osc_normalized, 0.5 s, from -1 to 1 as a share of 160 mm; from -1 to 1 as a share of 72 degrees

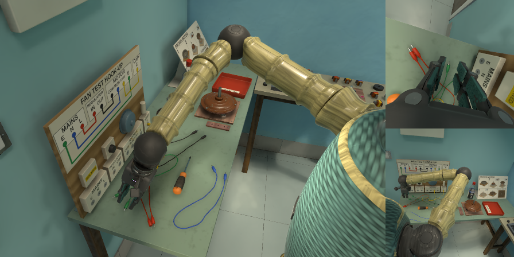R 654 109 93, 31 17 -94, 93 14 33, 28. Camera 234 491 835, 36 -67 -65, -87 -49 2

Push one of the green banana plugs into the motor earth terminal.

[0.073, -0.060, -0.090, -0.029, 0.064, 0.039, 0.49]
